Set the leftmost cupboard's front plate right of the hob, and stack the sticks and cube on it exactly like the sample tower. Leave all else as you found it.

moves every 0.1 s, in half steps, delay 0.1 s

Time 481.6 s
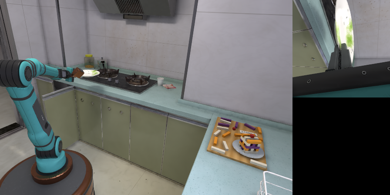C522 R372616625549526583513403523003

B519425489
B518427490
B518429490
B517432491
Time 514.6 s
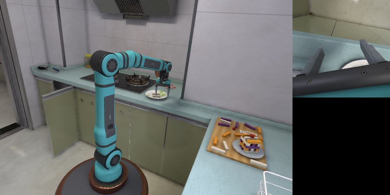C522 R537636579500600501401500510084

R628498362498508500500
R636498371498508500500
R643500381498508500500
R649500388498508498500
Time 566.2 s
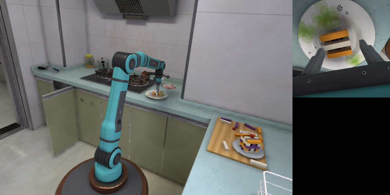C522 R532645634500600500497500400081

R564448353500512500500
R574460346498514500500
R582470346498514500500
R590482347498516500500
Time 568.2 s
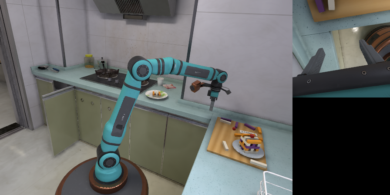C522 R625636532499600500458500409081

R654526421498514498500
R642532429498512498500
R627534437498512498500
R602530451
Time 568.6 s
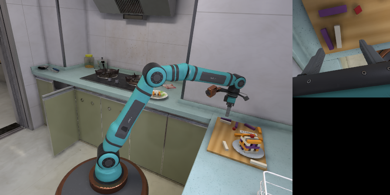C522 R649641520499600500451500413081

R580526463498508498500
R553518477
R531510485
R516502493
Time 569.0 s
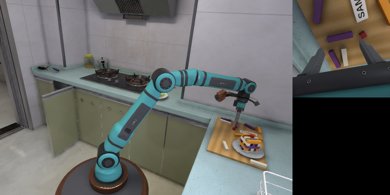C522 R660645515500600500448500415081

hold
hold
hold
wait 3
R496496499
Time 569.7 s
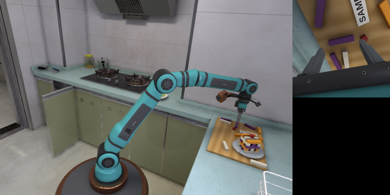C522 R660645515500600499448500415081

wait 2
R496512499
R496528499
R498548500
R498558500
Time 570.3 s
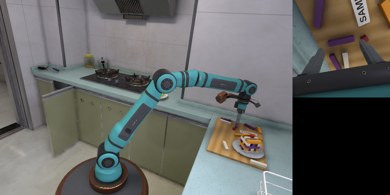C522 R660649515500600499448500415081

R498552500
R496540499
hold
hold
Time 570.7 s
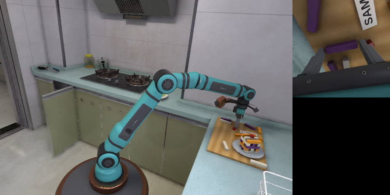C522 R660656515500600499448500415081

R498500500
R498498500500500500497
hold
hold
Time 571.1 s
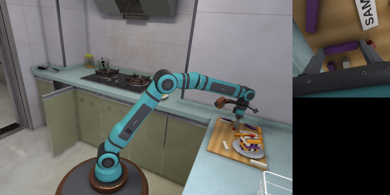C522 R660657515500600499448499415078

R498496500500500500497
hold
R498496500502500500497
hold
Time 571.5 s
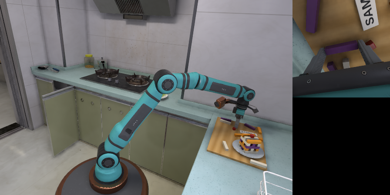C522 R660657515500600499448499415072

R498496500500500500497
hold
hold
R496494499
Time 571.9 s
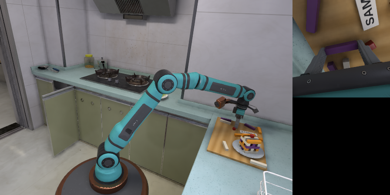C522 R660657515500600499448499415072

R496480497
R496466497
R498452498
R498450500
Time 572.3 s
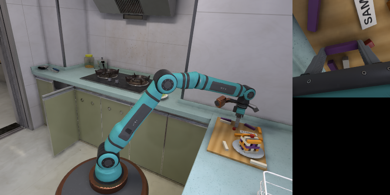C522 R660653515500600499448499415072

R498462500
R498476500
R498490500
hold
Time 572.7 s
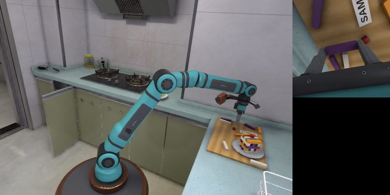C522 R660649515500600499448499415072

hold
R483488507
R462478518
R425460536
R392448550
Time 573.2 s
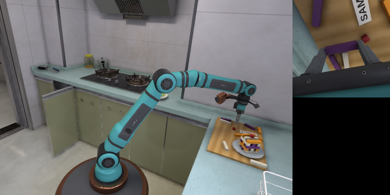C522 R657647516500600499448499415072

R367440564
R351442574
R346452581
R343464586502502500500
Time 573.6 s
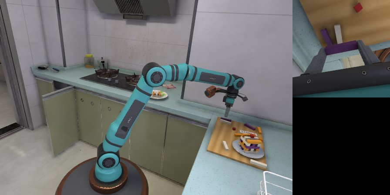C522 R638639527500600499448499415072

R341476588502504500500
R342486592502510500500
R341492594502516500500
R345496599502524502500
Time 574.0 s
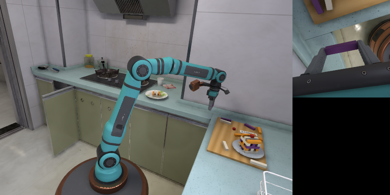C522 R613636541501600500445500416072

R346498601502530502500
R350498604500536502500
R353498608500538500500
R357496611502540500500
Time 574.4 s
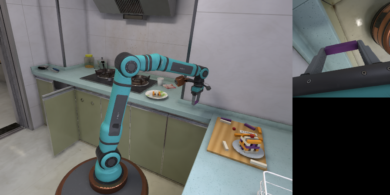C522 R589636557500600499432500426072

R360496618502540500500
R363496620502540500500
R368498627502540502500
R373498632502540502500
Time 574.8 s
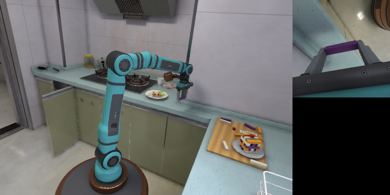C522 R568636576501600499418500443072

R379498637502540502500
R385498644502540500500
R392500652502540500500
R400502657502542500500
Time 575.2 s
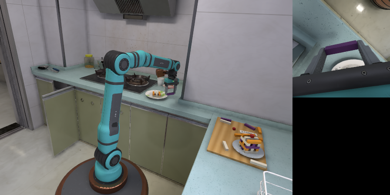C522 R549636597500600499407500462072

R411504663502542500500
R423508663502540500500
R438510658502538500500
R452512646502534500500
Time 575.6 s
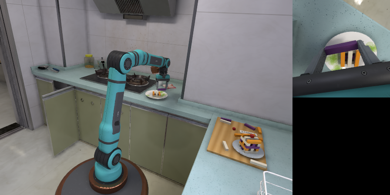C522 R537636619500600499402500481072

R467510622502528500500
R477508597502522500500
R488506567502514500500
R493504541502508500500
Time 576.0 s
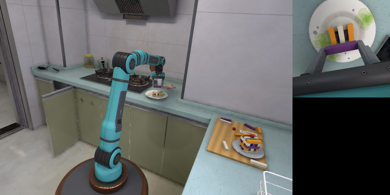C522 R530639642500600499400500499072

R499500520502504500500
hold
hold
hold
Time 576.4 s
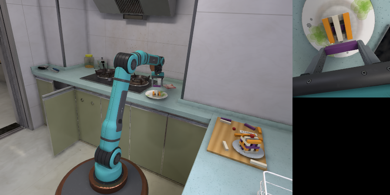C522 R530639646500600500400500502072

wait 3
R500498498
hold
hold
R500510498
R500522498
R500540500
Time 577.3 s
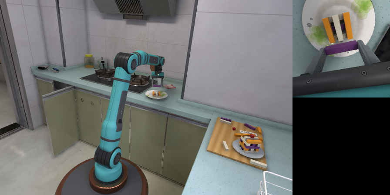C522 R530640646500600500400500502072

R500550500
R500552500
R500546498
R500532498
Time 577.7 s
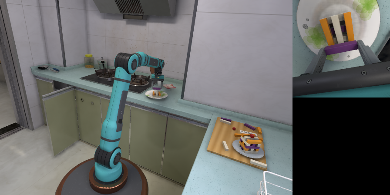C522 R530648646500600500400500502072

R500520498
hold
hold
hold
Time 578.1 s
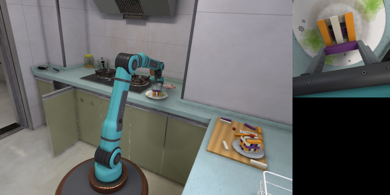C522 R530651646500600500400500502072

R498500500500500500512
hold
hold
hold
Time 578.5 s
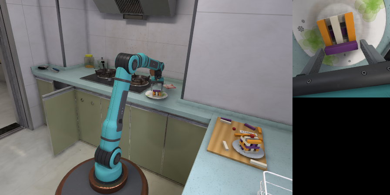C522 R530652646500600500400500502084

R500496498
R500486498
R499474496
R494452487500506500500
R489436472500514500500
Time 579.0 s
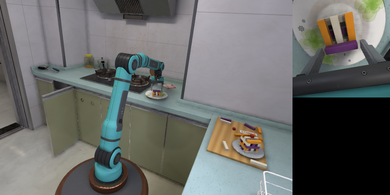C522 R530650646500600500400500502084

R478432439500534500500
R468438403500552500500
R461452365500570500500
R460464343500580500500
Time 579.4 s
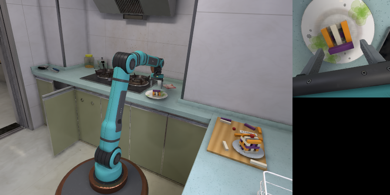C522 R527640636500600500402500520084

R471474330500586500500
R484482327500588500500
R502488326498590500500
R520492327498590500500
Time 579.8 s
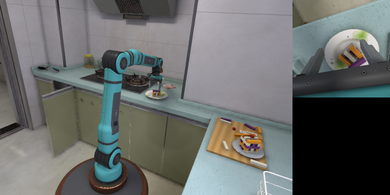C522 R523636610499600501422499562084

R544496331498590500500
R563498336498590500500
R586498346498590500500
R602498357498588500500
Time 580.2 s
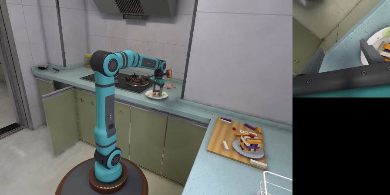C522 R529636584499600501462499592084

R620498371496588497500
R632498383496588497500
R644498395496590497500
R653498403498590500500
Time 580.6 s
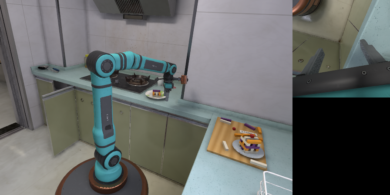C522 R547636563499600501510499600084

R659498414498590500500
R664498421498590500500
R669498430498590498500
R671498437496590497500
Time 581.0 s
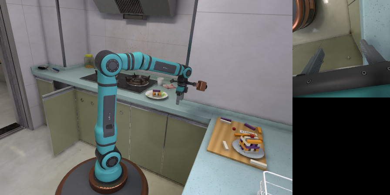C522 R571636550499600501556500583084

R674498445496590497500
R675500451498590500500
R676504456498590500500
R678510460498590500500
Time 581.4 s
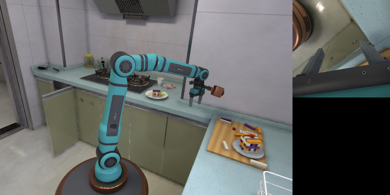C522 R598636541500600501589500546084

R675516464498590500500
R670524469498588498500
R659530473500582498500
R646534477500574498500
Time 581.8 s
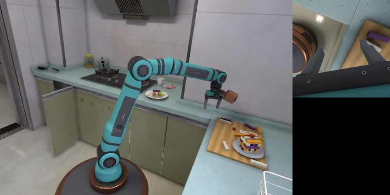C522 R626638535500600500600500498084

R619532482500562500500
R594528486500548500500
R561518490498532500500
R536510494500520498500
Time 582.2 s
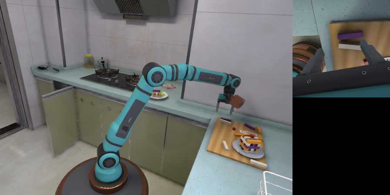C522 R644643532499600500594501467084

R517502497
hold
hold
hold
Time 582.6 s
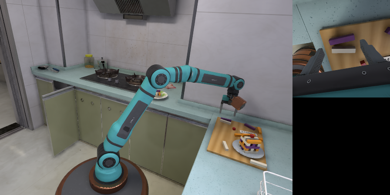C522 R649645532500600500591500459084

hold
hold
hold
R496496501
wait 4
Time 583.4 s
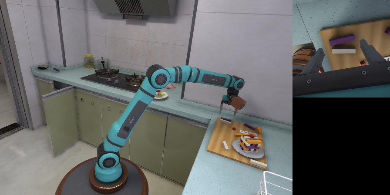C522 R649645532500600500591500459084

R498512498
R498528498500498500500
R500550498
R500558498
R500552500
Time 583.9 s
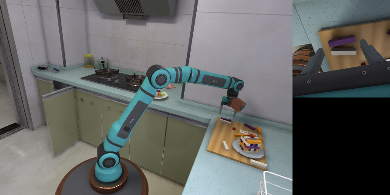C522 R649650532500600500591500459084

R496540499
hold
R496508499
hold
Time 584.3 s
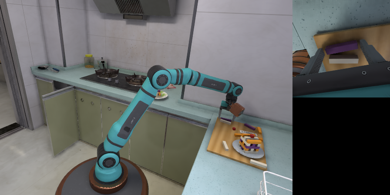C522 R649657532500600500591500460084

R498498498500500500497
R498496498500500500496
hold
R498496500500500500497
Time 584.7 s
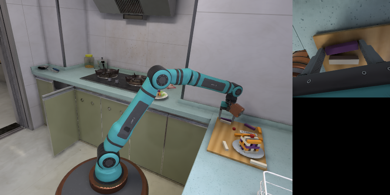C522 R649657532500600500591500460080

hold
R498498500500500500497
hold
R498496500500500500497
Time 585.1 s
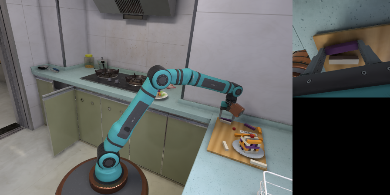C522 R649657532500600500591500460074

hold
hold
R498494500
R498482500
R498466498
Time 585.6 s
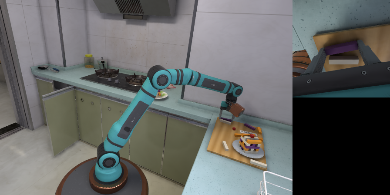C522 R649657532500600500591500460072

R496452497
R496448497
R498460500
hold
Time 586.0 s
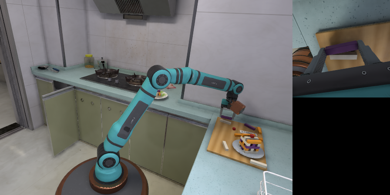C522 R649650532500600500591500460072

hold
hold
hold
R481488505
R459478511500498498500
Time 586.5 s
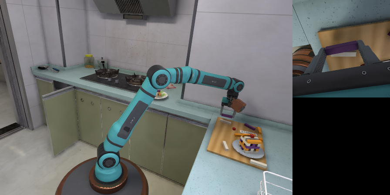C522 R649649532500600500591500460072

R423460525500494498500
R388446539500492500500
R361440551500488500500
R346442558500488500500
